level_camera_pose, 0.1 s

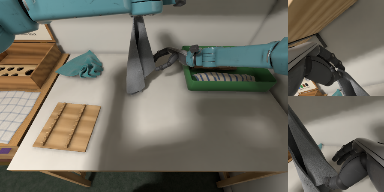R 53 389 486, -85 50 -18, -22 -1 98, 45, tips 15 18 124, 21 77 125, 4 78 125. L -26 190 491, -1 84 54, 36 50 -78, 0, tips 15 -42 123, 26 -52 125, 4 -54 124. Base. Head 0 52. Camera 520, 0 78 62, 100 0 0
R513597372415550482478499598045t500500500i500500500m500500500 L493547373499584554536550422000t500500500i500500500m500500500 B500500500 E500500

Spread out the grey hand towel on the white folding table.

R510599371415550482478499598045t499499500 L493548373t503479491i494514492m501506497
